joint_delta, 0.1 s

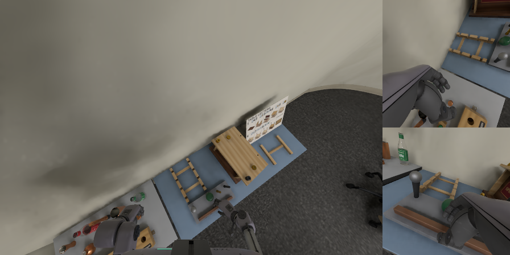R joints -39 7 82 73 -37 -77, 51 -176 61, -17 30 -94, 87 49 0, 34, tips 15 23 124, 23 72 126, 5 71 125, -11 40 66, -27 38 60. L joints -60 -1 140 1 -75 1, 40 263 304, -53 -3 -85, -85 -1 53, 42, tips 15 -19 124, 23 -75 126, 5 -75 125, -11 -40 66, -27 -37 59. Torso joints 765. Base. Head 0 67. Camera 218 0 1074, 39 0 -92, 0 -100 0

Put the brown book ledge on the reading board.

R523497454525504463501t500500500i500500500m500500501r500500500l500500500 L500500500500500500499t500500500i500500500m500499501r500500500l500500500 B500500500 E501500
